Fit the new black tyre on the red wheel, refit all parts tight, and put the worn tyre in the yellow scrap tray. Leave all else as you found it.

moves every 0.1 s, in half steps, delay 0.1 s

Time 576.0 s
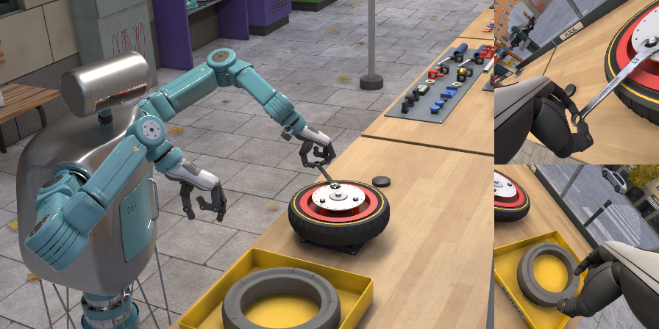C525 R463679575501600500596499473031t516515624i515579626m506544574e397661530 L536719704500600500401500485007t520472609i519443607m506455563e470657760

Lt498492495i501503499
hold
L510498503498496499500t498491494i500502500
L502500501500490500500i500502499
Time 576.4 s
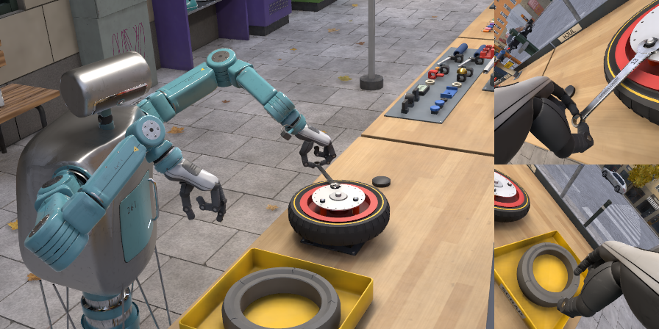C525 R463679575501600500596499473031t516515624i515579626m506544574e397661530 L536719704500600500401500485008t520472610i519443607m506455563e470657760

L492500498500482500500
L489500496500482500500
L490500497499488502500i501504498
L492500498t500494496
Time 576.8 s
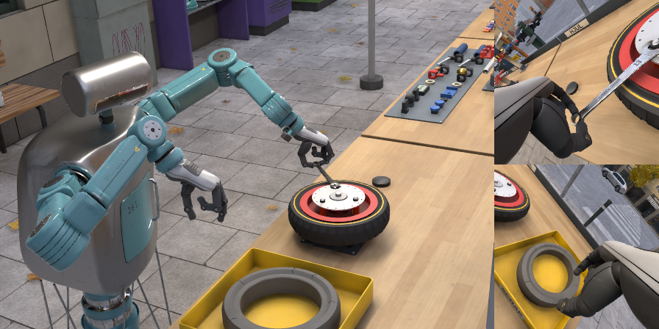C525 R464679575500600500596500473031t516515624i515579626m506544574e397661530 L534719703501600500403500475007t518470608i518441607m506455563e471656759

hold
hold
L500500500
L499500502
L495500509
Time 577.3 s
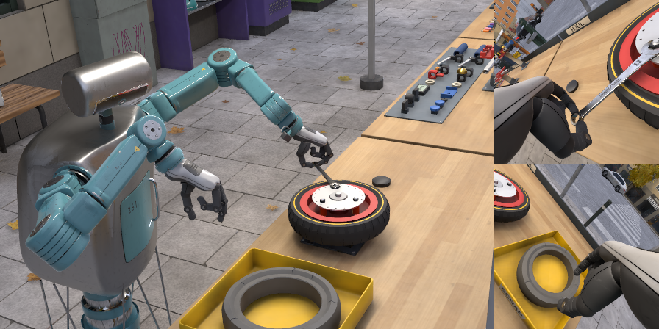C525 R464679575501600500596499473031t516515624i515579626m506544574e397661530 L533719703500600500403500475007t519470608i519441607m506455563e471656759

L490500515500498500500
L486500522e486496517
L481500522500498500500
L476500503500494500500
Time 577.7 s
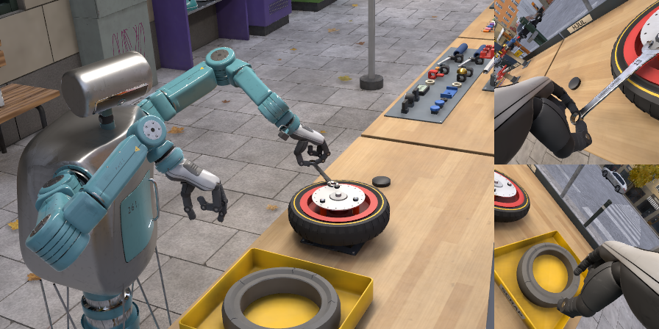C525 R464679575501600500596499473031t516515624i515579626m506544574e397661530 L530719707500600500404500474006t519469607i519441607m506455563e468656762

L471502482500490500500
L466500463500486500500t501496497
L459500454501482503500
L455498453501480503500
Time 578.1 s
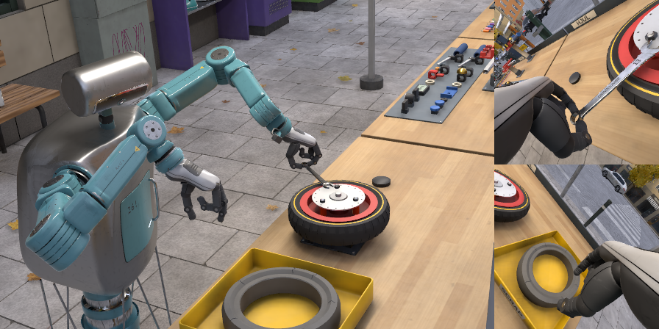C525 R464679575500600500596499473031t516515624i515579626m506544574e397661530 L523719701500600500407500464006t520469607i519441607m506455563e471654758

L455500453500482500500e520478452
L455500453500482500500
L455500453500482500500
L457500453500482500500t499497499i501506497
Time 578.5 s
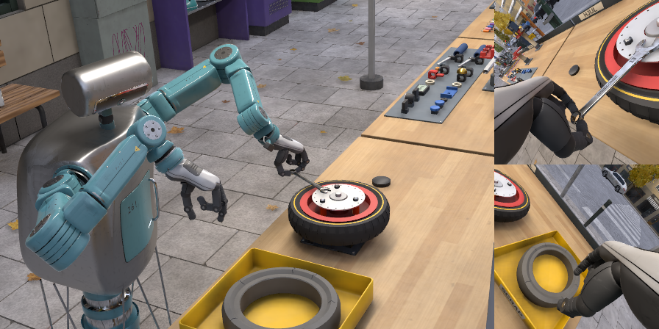C525 R464679575500600500596499473031t516515624i515579626m506544574e397661530 L513719691500600500413500451006t520469607i519440607m506455563e475650747

L461500455501482503500
L469500465501486503500
L480500478500492500500
L491500491
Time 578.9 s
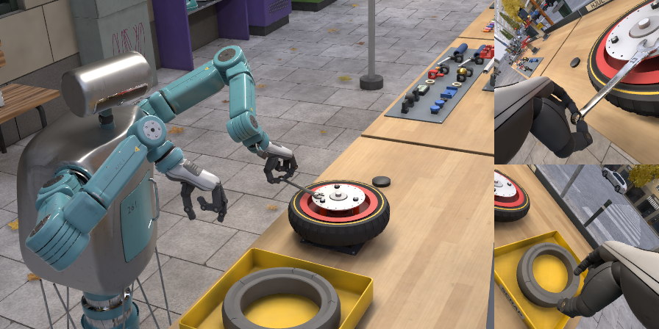C525 R464679575500600500596499473031t516515624i515579626m506544574e397661530 L507719683500600500418500443007t520470608i519441607m506455563e478649738

L496500498
hold
hold
L504500502500506500500
L505500503500512500500
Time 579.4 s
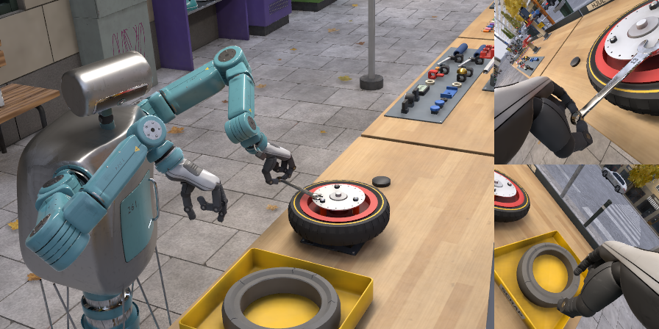C525 R464679575501600500596499473031t516515624i515579626m506544574e397661530 L506719683500600500418500443007t520470608i519441607m506455563e478649738

L504500505500516500500
L505500503500516500500
L507500499500512500500
L509500496
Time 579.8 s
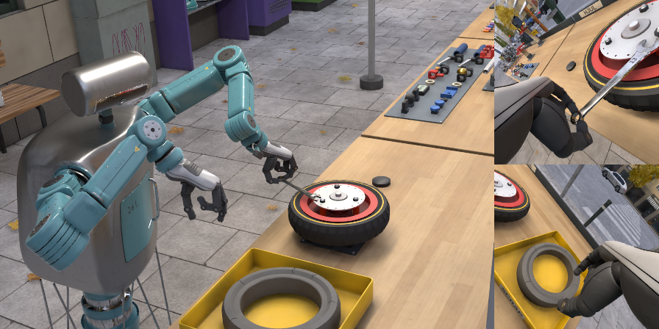C525 R464679575501600500596499473031t516515624i515579626m506544574e397661530 L508719684500600500412500452007t520470608i519441607m506455563e477649741

L505500496
hold
hold
L500500500
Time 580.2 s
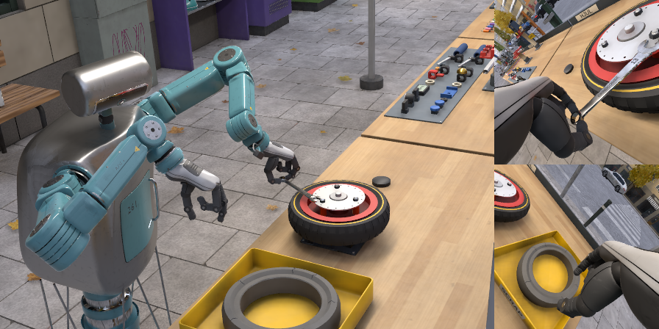C525 R464679575501600500596499473031t516515624i515579626m506544574e397661530 L508719683500600500412500453007t520470608i519441607m506455563e477650741

hold
L496500503500498500500
L494500506
L499500502500498500500
L505500496e500494491
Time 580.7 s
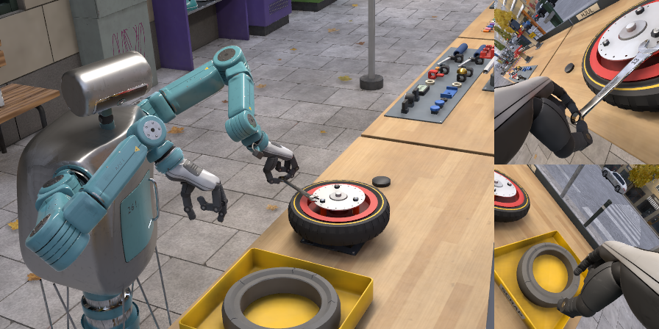C525 R464679575501600500596499473031t516515624i515579626m506544574e397661530 L508719684500600500412500452007t519470608i519441607m506455563e477650741

hold
hold
hold
L496498503500498500500
L494498506
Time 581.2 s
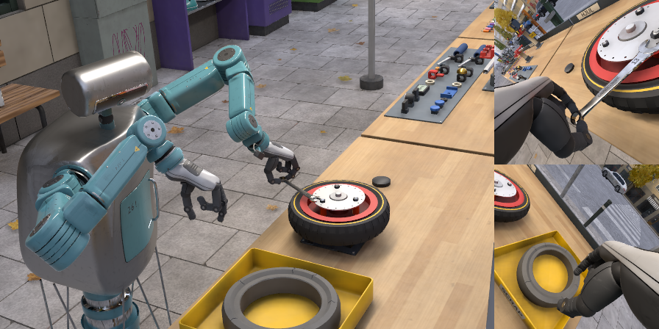C525 R464679575501600500596499473031t516515624i515579626m506544574e397661530 L508719683500600500412500452007t519470608i519441607m506455563e477649740

L499500502500498500500
L505500496
hold
hold
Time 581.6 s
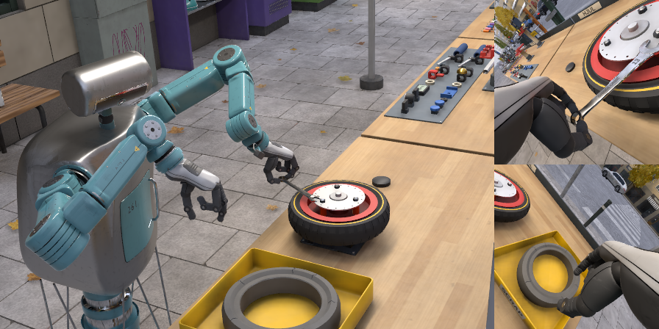C525 R464679575500600500596499473031t516515624i515579626m506544574e397661530 L508719683500600500413500451007t519470608i519441607m506455563e477649740

hold
L505500496
L509500491500498500500
L510500490
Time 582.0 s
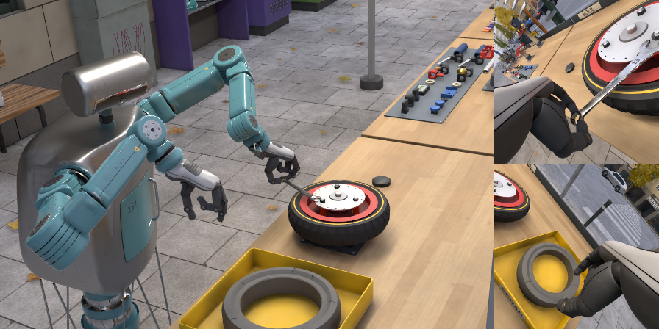C525 R464679575501600500596499473031t516515624i515579626m506544574e397661530 L509719682500600500413500450007t519470608i519441607m506455563e478649739

L508500493
L507500495
hold
L500500500
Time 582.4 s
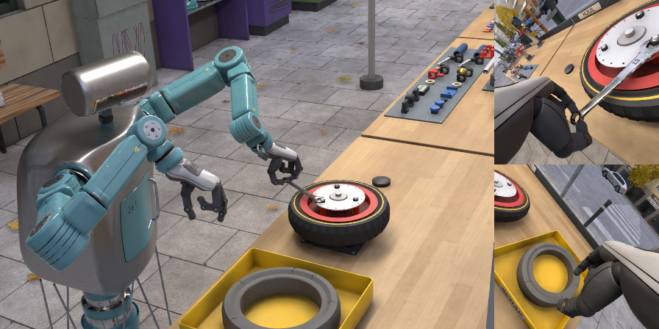C525 R464679575501600500596499473031t516515624i515579626m506544574e397661530 L510719681500600500413500450007t519470608i519441607m506455563e478649737

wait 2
L503500499
L505500496
L505500496
L504500497
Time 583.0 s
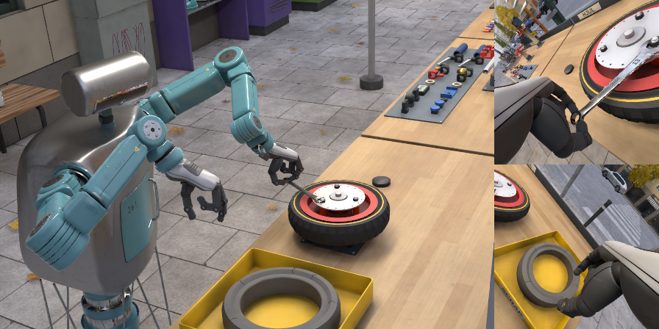C525 R464679575501600500596499473031t516515624i515579626m506544574e397661530 L511719681500600500413500450007t519470608i519441607m506455563e478649737

L506500501500504500500
L511500506500510500500
L519500511500516500500
L528500515500522500500
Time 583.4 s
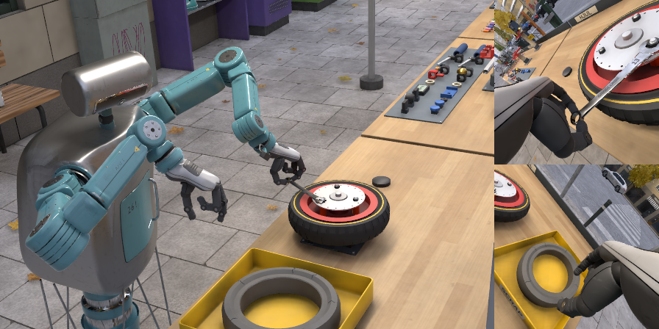C525 R464679575501600500596499473031t516515624i515579626m506544574e397661530 L514719682500600500410500456007t519470608i519441607m506455563e478650739

L536500518498528499500
L540500518498534499500e486506542
L544500515500536500500
L545498513500534500500
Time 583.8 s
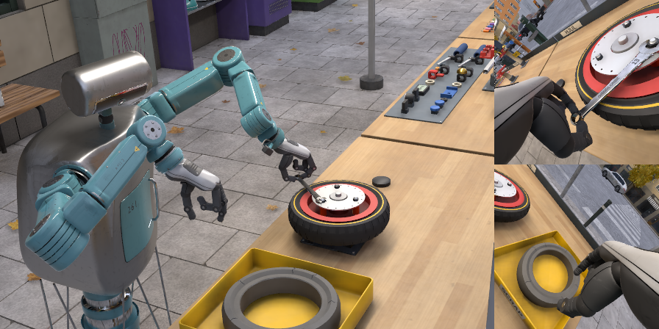C525 R464679575501600500596499473031t516515624i515579626m506544574e397661530 L522719685500600500402500478007t519470608i519441607m506455563e475652747

L543500510500530500500
L537500507500526500500
L528500504500518500500
L520498502498512499500
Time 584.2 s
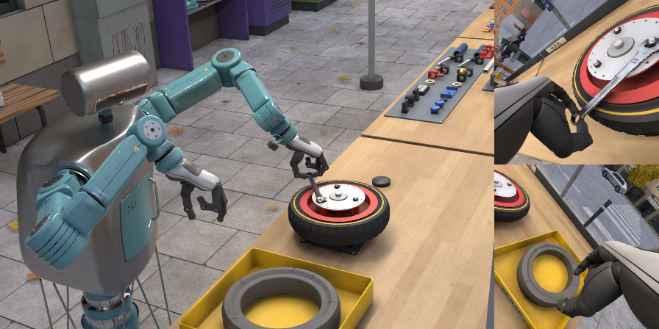C525 R463679575501600500596499473031t516515624i515579626m506544574e397661530 L529719687500600500400500497007t520470608i519441607m506455563e474654751

hold
L504500500
hold
hold
L512500500500506500500
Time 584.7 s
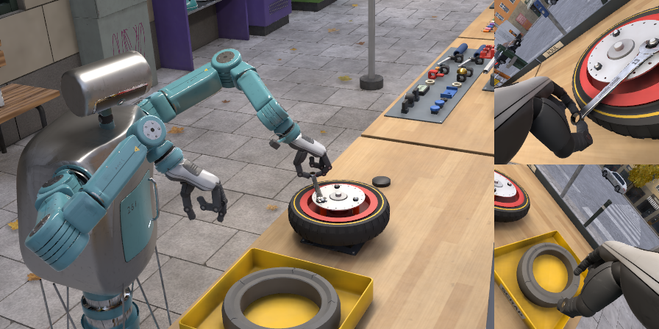C525 R464679575501600500596499473031t516515624i515579626m506544574e397661530 L530719687500600500400500500007t520470608i519441607m506455563e474655752

L521500500500514500500
L516500500
hold
L506498501500500500500t500494496
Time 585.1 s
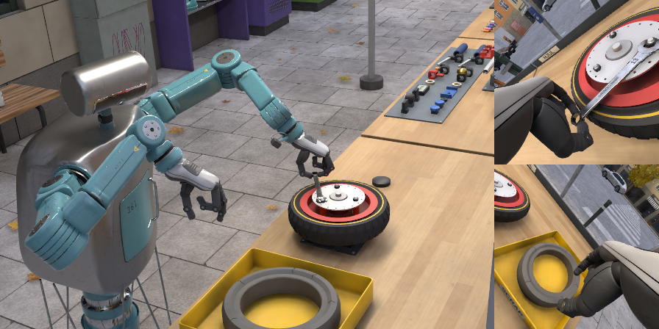C525 R463679575501600500596499473031t516515624i515579626m506544574e397661530 L532719687500600500400500507007t520471609i519442607m506455563e474656753

hold
hold
L509500500500500500500
L512500500500502500500
hold
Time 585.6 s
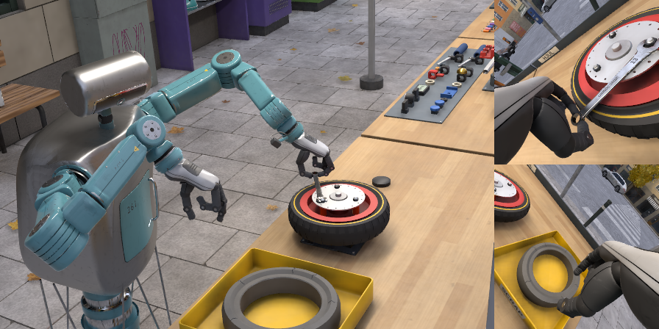C525 R463679575501600500596499473031t516515624i515579626m506544574e397661530 L533719687500600500400500508007t521471608i519443607m506455563e474656753

hold
hold
L500498500500490500500
L489498499500484500500
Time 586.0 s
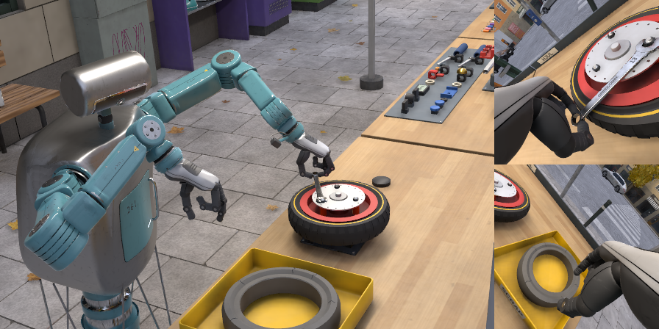C525 R463679575501600500596499473031t516515624i515579626m506544574e397661530 L532719687500600500400500507007t521471608i519442607m506455563e474656753

L487500499499484502500
L488500498499488502500
Lt499496498i501506497
hold
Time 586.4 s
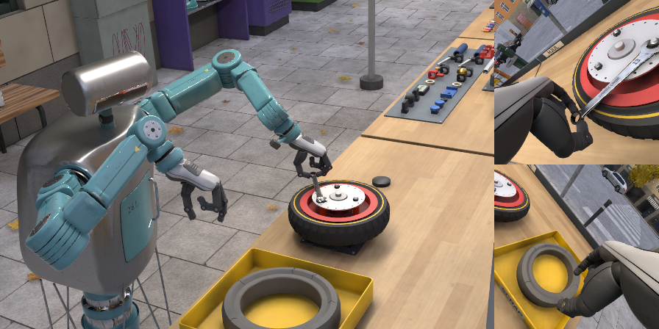C525 R464679575501600500596499473031t516515624i515579626m506544574e397661530 L530719687500600500400500499006t520470608i519441607m506455563e474655752

hold
hold
L495500509e494494506
L493498517
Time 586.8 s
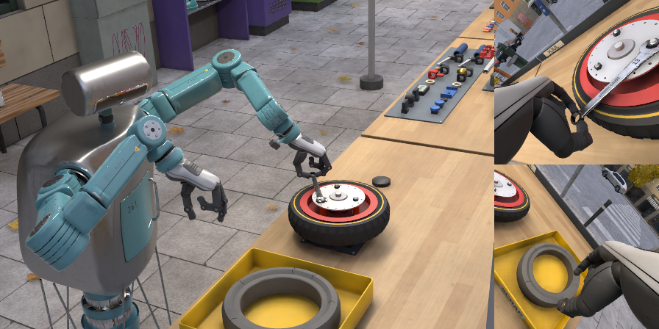C525 R464679575500600500596499473031t516515624i515579626m506544574e397661530 L530719687500600500400500499006t520470608i519441607m506455563e474655752

L493494521
L495490522
L496474511
L498454499
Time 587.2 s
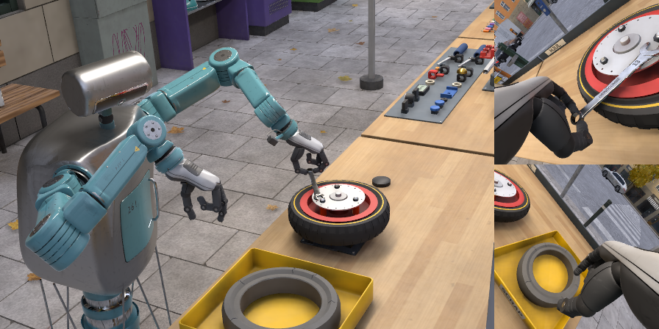C525 R464679575500600500596499473031t516515624i515579626m506544574e397661530 L529716691500600499400500499006t520470608i519441607m506455563e472654756

L502432485
L500420475e495460479
L500416463
L501418453
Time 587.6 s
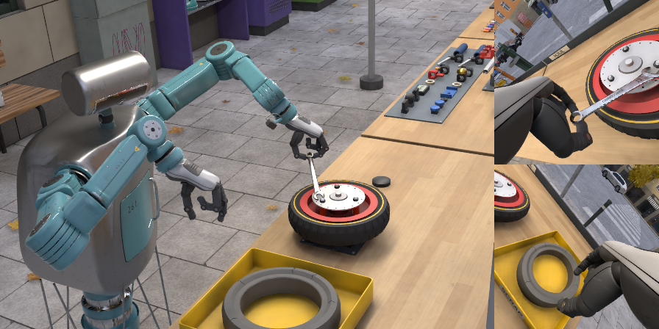C525 R464679575501600500596499473031t516515624i515579626m506544574e397661530 L529701686500600500400500499006t520470608i519441607m506455563e471647752

L503424440
L502430435
L501438441
L500444454e498468451
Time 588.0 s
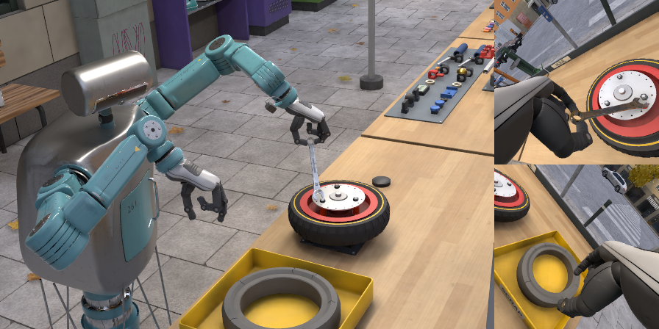C525 R464679575500600500596499473031t516515624i515579626m506544574e397661530 L529684672500600500400500499006t520470608i519441607m506455563e473640740

L501444473
L500444491
L500454500
L500472500
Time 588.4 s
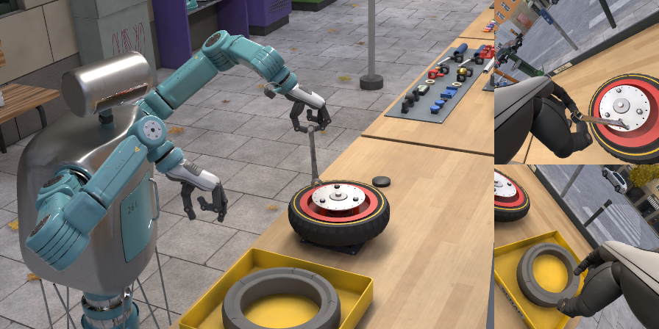C525 R464679575501600500596499473031t516515624i515579626m506544574e397661530 L529674670500600500400500499006t520470608i519441607m506455563e471635735

L500486500
hold
hold
L502500501
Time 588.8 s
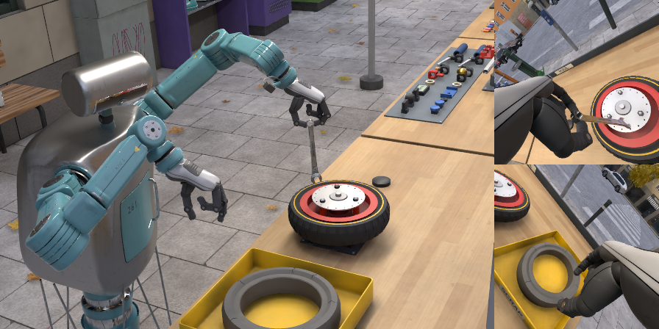C525 R464679575501600500596499473031t516515624i515579626m506544574e397661530 L529673670500600500400500499006t520470608i519441607m506455563e471635735

hold
B501501499
B509502493
B522505483
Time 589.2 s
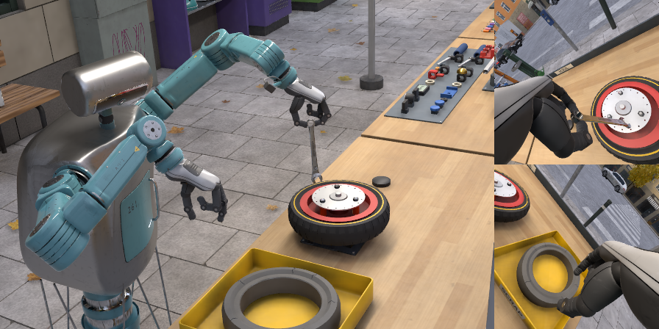C525 R464679574501600500596499472031t516515624i515579626m506544574e397661530 L530672669500600500400500500006t520470608i519441607m506455563e473635734

B536508471
B547510462
B553510458
B554510458
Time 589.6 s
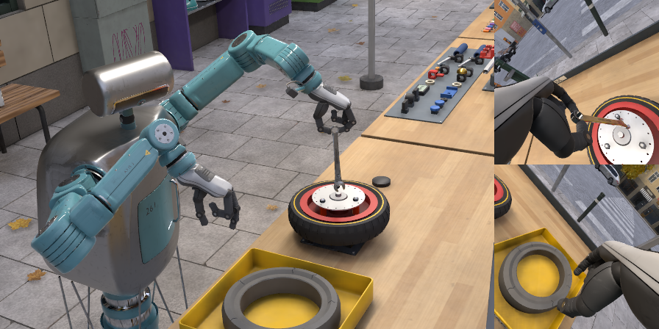C525 R475679561501600500592499461031t516515624i515579626m506544574e402661526 L552673647500600500401500512006t520470608i519441607m506455563e499635721

B548510462
B538508469
B525505480
B510502492
